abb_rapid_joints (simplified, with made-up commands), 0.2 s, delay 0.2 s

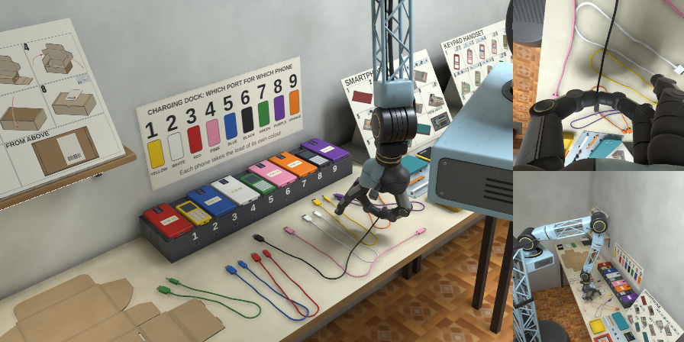R joints 41 68 5 128 11 -25 -51, 423 -259 55, 13 -10 -99, 99 3 13, 0, tips 0 -12 158, 30 97 175, 0 6 161, -30 97 175. Torso joints 793. Base. Camera 17 808 822, 52 -71 -48, -83 -55 -8
MoveAbsJ [40.9,67.7,5.2,127.6,11.2,-25.2,-51.4], v10, fine, tool0;
g_MoveTo 0.0;
Set_thumb [0.0,-12.3,158.2];
Set_index [30.3,97.3,175.1];
Set_middle [0.0,6.0,160.7];
Set_ring [-30.3,96.6,175.4];
Set_torso [792.9];
Set_base [0.0,0.0,0.0];

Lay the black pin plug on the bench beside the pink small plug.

MoveAbsJ [46.1,74.0,6.6,127.1,13.9,-31.7,-45.2], v150, fine, tool0;
g_MoveTo 0.4;
Set_thumb [0.0,-6.5,154.4];
Set_index [30.3,103.6,171.7];
Set_middle [0.0,-5.1,153.9];
Set_ring [-30.3,103.3,171.7];
Set_base [0.2,0.0,0.0];
